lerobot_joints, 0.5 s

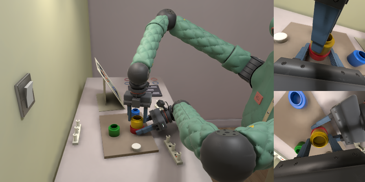R joints 120 24 -117 105 -67 71 -3, 722 2 74, 0 0 -100, -96 28 0, 55. L joints 99 28 -110 128 -160 94 110, 719 1 28, 92 4 -38, 5 -100 0, 61. Torso joints 449. Camera 814 861 597, -9 -91 -41, -100 9 2
{"right_j1.pos": 119.8, "right_j2.pos": 24.5, "right_j3.pos": -117.1, "right_j4.pos": 105.1, "right_j5.pos": -67.0, "right_j6.pos": 70.8, "right_j7.pos": -3.0, "right_grip.pos": 50, "left_j1.pos": 98.5, "left_j2.pos": 28.4, "left_j3.pos": -109.8, "left_j4.pos": 128.4, "left_j5.pos": -159.6, "left_j6.pos": 94.5, "left_j7.pos": 110.2, "left_grip.pos": 55, "t1.pos": 449.3}

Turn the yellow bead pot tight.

{"right_j1.pos": 125.9, "right_j2.pos": 20.8, "right_j3.pos": -125.3, "right_j4.pos": 104.9, "right_j5.pos": -60.2, "right_j6.pos": 64.5, "right_j7.pos": 57.5, "right_grip.pos": 46, "left_j1.pos": 98.4, "left_j2.pos": 28.4, "left_j3.pos": -109.8, "left_j4.pos": 128.3, "left_j5.pos": -159.8, "left_j6.pos": 94.4, "left_j7.pos": 110.4, "left_grip.pos": 50, "t1.pos": 449.0}
